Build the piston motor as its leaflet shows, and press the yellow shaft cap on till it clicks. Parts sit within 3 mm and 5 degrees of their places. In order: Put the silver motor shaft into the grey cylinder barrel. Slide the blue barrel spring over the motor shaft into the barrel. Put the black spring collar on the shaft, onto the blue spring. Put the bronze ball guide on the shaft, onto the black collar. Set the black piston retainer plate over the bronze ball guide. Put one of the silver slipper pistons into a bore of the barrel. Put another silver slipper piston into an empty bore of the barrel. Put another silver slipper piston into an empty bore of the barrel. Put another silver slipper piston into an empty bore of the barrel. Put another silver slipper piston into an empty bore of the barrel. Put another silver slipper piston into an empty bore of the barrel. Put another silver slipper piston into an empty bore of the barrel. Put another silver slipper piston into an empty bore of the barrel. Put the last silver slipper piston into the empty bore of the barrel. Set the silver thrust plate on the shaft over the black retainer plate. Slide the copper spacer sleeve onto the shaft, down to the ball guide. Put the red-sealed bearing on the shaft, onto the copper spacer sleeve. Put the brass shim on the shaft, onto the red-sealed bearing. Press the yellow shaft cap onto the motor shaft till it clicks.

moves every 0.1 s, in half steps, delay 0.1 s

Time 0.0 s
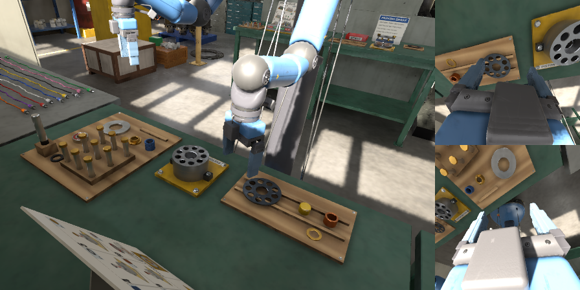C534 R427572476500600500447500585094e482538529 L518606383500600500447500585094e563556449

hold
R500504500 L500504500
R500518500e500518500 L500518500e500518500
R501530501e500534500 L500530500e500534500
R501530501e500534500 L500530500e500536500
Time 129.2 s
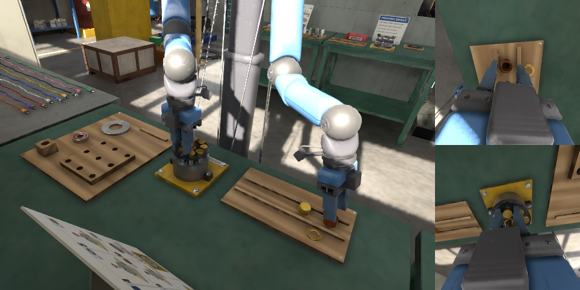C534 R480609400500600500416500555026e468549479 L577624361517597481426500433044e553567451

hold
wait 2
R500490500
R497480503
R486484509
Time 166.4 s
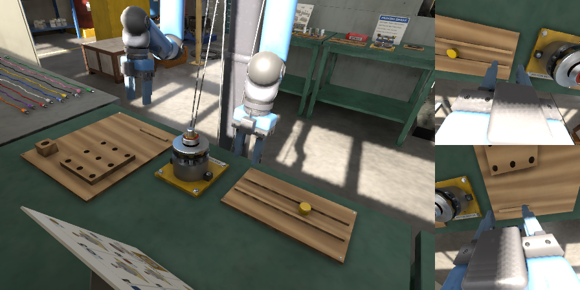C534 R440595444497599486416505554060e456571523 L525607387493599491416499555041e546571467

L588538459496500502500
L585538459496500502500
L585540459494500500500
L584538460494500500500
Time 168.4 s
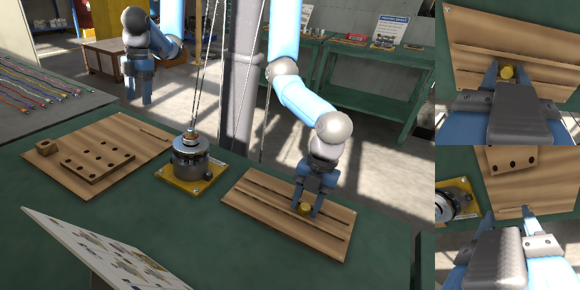C534 R440595444497599486416505554060e456571523 L561631369490598486416500555041e553569456

L499500501500500500460
hold
hold
hold
hold
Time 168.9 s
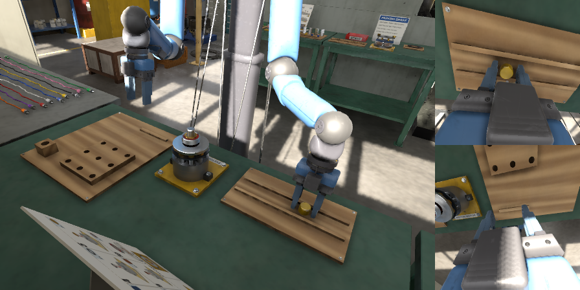C534 R441595444497599486416505554060e456571523 L561632369490598486416500555039e553569456

hold
hold
hold
L500484500
L497466500
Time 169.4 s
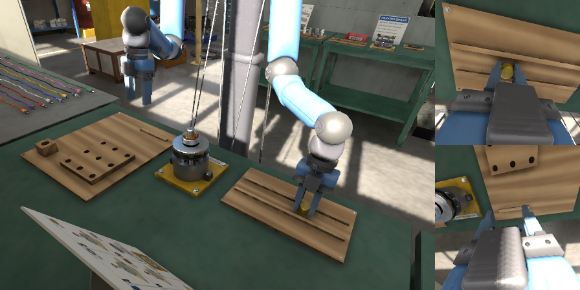C534 R441595444497599486416505554060e456571523 L561632369490598486416500555028e553569456

L479452511
L457446520
L435446532
L418452538500500500500
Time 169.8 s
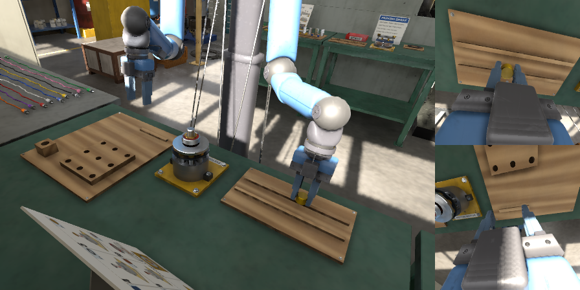C534 R441595444497599486416505554060e456571523 L557622371491598485416500555028e551570459

L409458541
L409460541
L409460541
L409462541
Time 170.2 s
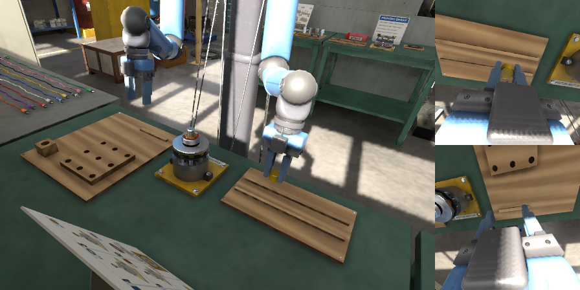C534 R440595444497599486416505554060e456571523 L538612380491598485416501555028e548571467

L409462541
L408460543
L407460541
L408462540
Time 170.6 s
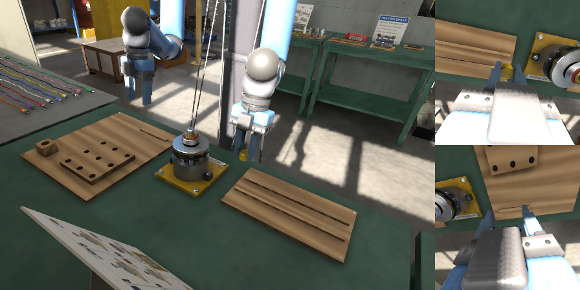C534 R441595444497599486416505554060e456571523 L518603390491598485416501555028e546571471

L408460540
L408462540
L411466540500500503500
L416474537
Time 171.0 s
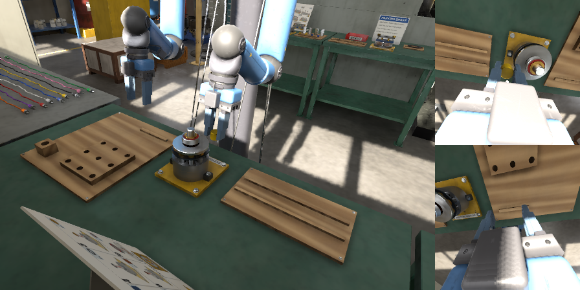C534 R441595444497599486416505554060e456571523 L499595399491598485416501555028e543571469

L434488529
L458500518
L481504509
R501498501 L494502503500500500500
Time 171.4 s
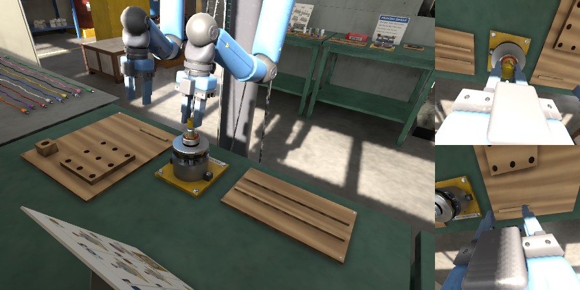C534 R440595444497599486416505554060e456571523 L485592406490598485416500555028e539570467

hold
hold
R500500500 L500504500501500499500
L499510499
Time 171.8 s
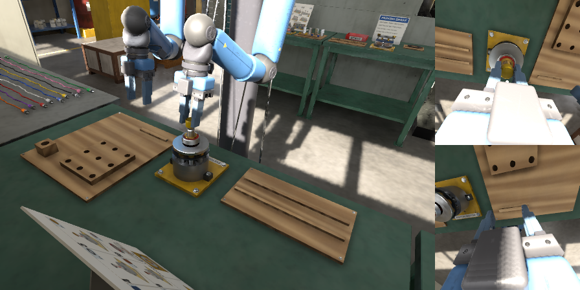C534 R441594444497599486416505554060e456571523 L484592406490598485416500554028e538570467

L499516499501500499500
L500520500
L501520501
L501522501
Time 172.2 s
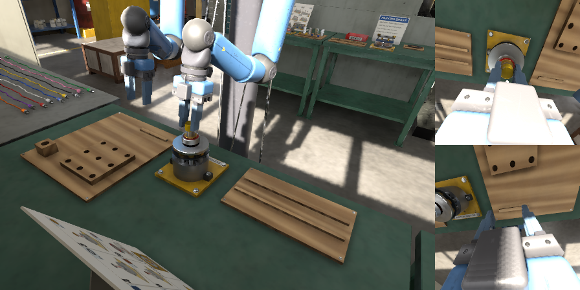C534 R441594444497599486416505554060e456571523 L484595406491599486416500554028e538570467

L500518500
L500516500
L501522501
L501528501
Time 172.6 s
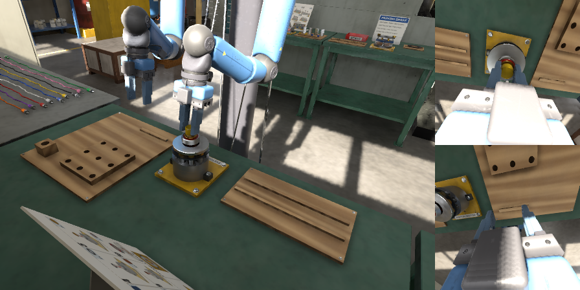C534 R441594444497599486416505554060e456570523 L484598406491598485416500554028e540571468

L501530501
hold
hold
L501508501
L501494501
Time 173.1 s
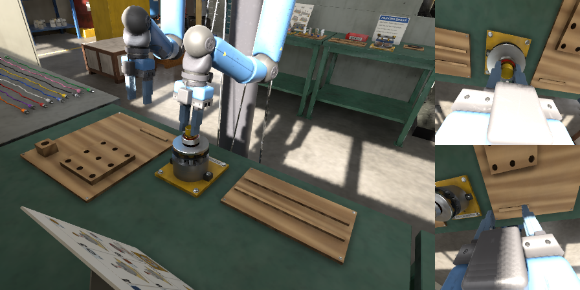C534 R441594445497599486416505554060e456571524 L484598406490598484416500554028e540571469

L500490500
hold
hold
hold
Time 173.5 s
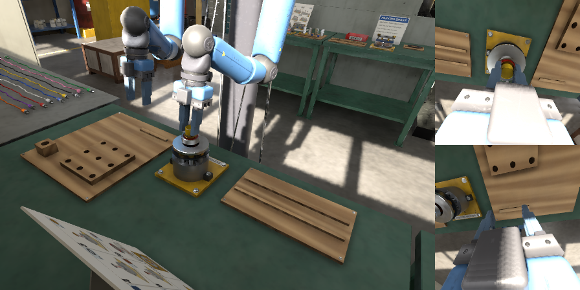C534 R440595444497599486416505554060e456571523 L484598406491599486416500554028e539571468

hold
hold
hold
L500500500
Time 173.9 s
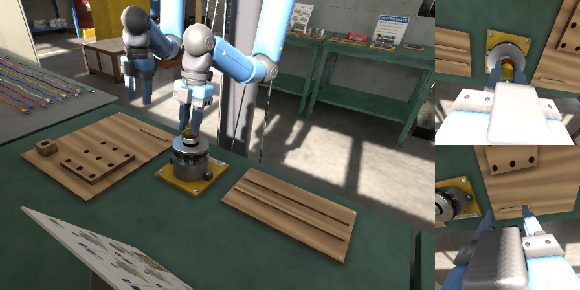C534 R441594444497599486416505554060e456571523 L484597406491599485416500554028e539571468

L501504501500500500510
L500502503500500500509
hold
hold
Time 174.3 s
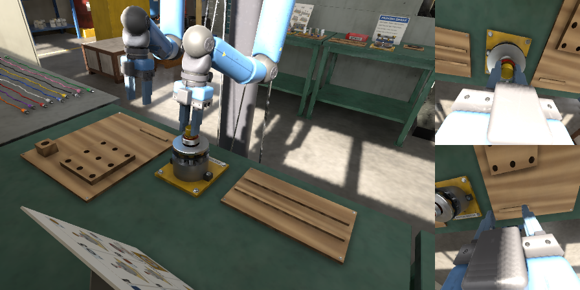C534 R441594444497599486416505554060e456571523 L484598406491599486416500554030e540571469

hold
hold
hold
hold
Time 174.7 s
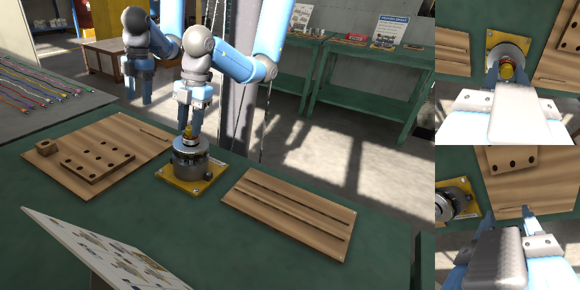C534 R441595444497599486416505554060e456571523 L484598406491599486416500554037e539571468

L500482500
L501464499
L508460497497500503500
L518466492495500506500
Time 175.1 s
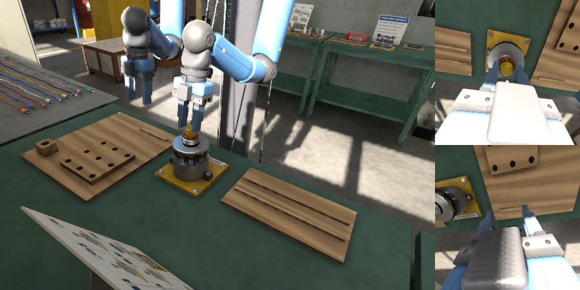C534 R441594444497599486416505554060e456571523 L484594406491599486416500555037e538570467

L541486486
L566502479499500499500
L587504472
L599498467499500499500
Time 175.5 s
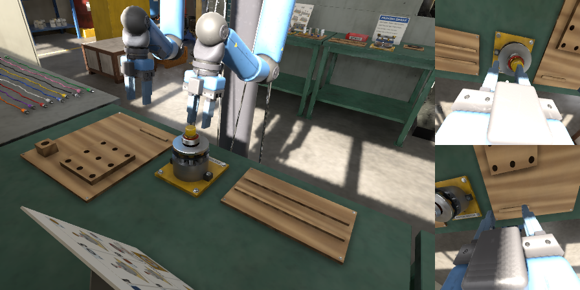C534 R440595444497599486416505554060e456571523 L492591403489598483416500555037e541571469

L602496464496500499500
L597494467
L573496475497500500500
L546496483
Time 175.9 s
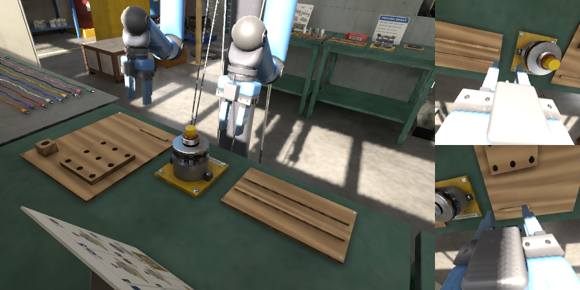C534 R441594444497599486416505554060e456571523 L514590395489598482416501555037e546571471

L521498492
L506498497
hold
hold
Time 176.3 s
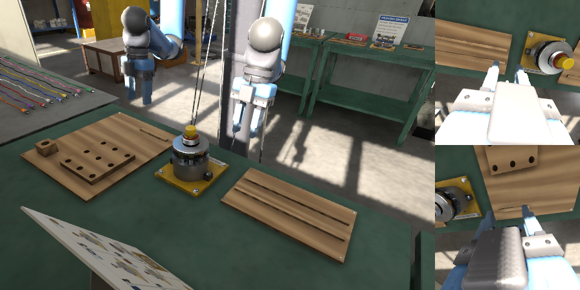C534 R441594444497599486416505554060e456571523 L520589393489598481416501555037e547571471

hold
hold
hold
hold
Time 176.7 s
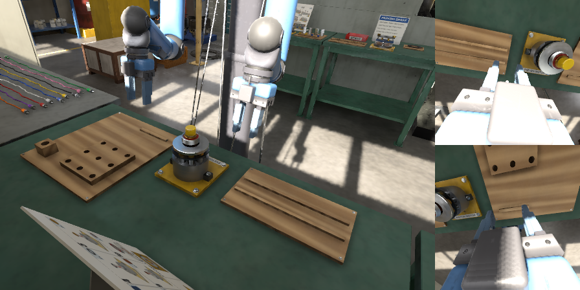C534 R441594444497599486416505554060e456571523 L520589393489598481416501555037e547571471

hold
hold
hold
hold
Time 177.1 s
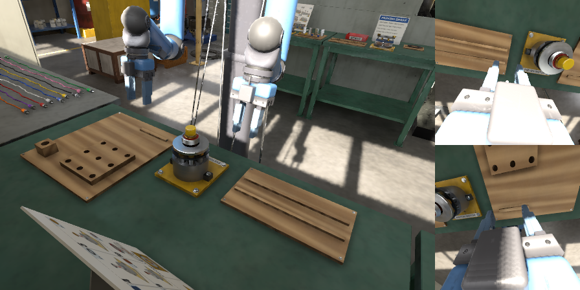C534 R441594444497599486416505554060e456571523 L520589393489598481416501555037e547571471

done
